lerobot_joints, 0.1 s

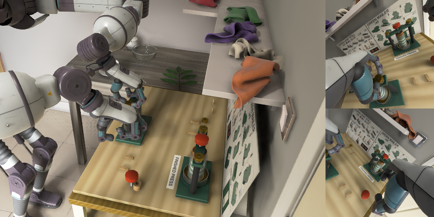R joints 104 70 -77 119 69 -60 32, 687 -277 231, 2 1 -100, 93 37 2, 29, tips 24 24 134, 25 92 135, 8 54 93. L joints 115 26 -95 122 51 -101 110, 625 -36 189, 2 2 -100, -96 -29 -2, 6, tips 13 -39 133, 37 -75 135, 9 -55 87. Torso joints 454. Base. Camera 936 -907 841, -16 80 -58, 97 24 6
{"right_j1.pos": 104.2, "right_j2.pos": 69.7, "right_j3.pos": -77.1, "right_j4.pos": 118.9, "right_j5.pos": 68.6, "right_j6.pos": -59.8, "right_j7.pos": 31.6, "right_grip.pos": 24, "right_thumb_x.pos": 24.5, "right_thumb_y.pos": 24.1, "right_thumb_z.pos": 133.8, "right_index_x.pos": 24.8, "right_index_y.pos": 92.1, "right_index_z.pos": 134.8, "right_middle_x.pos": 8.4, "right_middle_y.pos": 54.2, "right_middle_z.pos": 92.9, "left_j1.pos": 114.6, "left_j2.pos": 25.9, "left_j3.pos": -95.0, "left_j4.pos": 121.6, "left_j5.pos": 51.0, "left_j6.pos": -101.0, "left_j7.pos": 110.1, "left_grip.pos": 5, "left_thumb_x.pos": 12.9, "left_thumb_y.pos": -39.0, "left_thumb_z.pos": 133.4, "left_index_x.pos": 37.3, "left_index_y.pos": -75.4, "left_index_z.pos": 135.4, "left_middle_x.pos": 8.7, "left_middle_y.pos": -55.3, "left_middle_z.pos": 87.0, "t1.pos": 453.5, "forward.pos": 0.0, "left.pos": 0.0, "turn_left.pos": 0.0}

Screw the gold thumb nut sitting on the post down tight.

{"right_j1.pos": 104.2, "right_j2.pos": 69.7, "right_j3.pos": -77.1, "right_j4.pos": 118.9, "right_j5.pos": 68.5, "right_j6.pos": -59.9, "right_j7.pos": 31.7, "right_grip.pos": 24, "right_thumb_x.pos": 24.4, "right_thumb_y.pos": 24.2, "right_thumb_z.pos": 133.9, "right_index_x.pos": 24.8, "right_index_y.pos": 92.1, "right_index_z.pos": 134.7, "right_middle_x.pos": 8.4, "right_middle_y.pos": 54.2, "right_middle_z.pos": 93.0, "left_j1.pos": 114.5, "left_j2.pos": 26.1, "left_j3.pos": -95.0, "left_j4.pos": 121.7, "left_j5.pos": 50.9, "left_j6.pos": -100.9, "left_j7.pos": 110.1, "left_grip.pos": 0, "left_thumb_x.pos": 12.2, "left_thumb_y.pos": -45.4, "left_thumb_z.pos": 131.9, "left_index_x.pos": 37.6, "left_index_y.pos": -69.2, "left_index_z.pos": 133.5, "left_middle_x.pos": 8.8, "left_middle_y.pos": -55.3, "left_middle_z.pos": 86.3, "t1.pos": 453.4, "forward.pos": -0.1, "left.pos": 0.1, "turn_left.pos": 0.0}
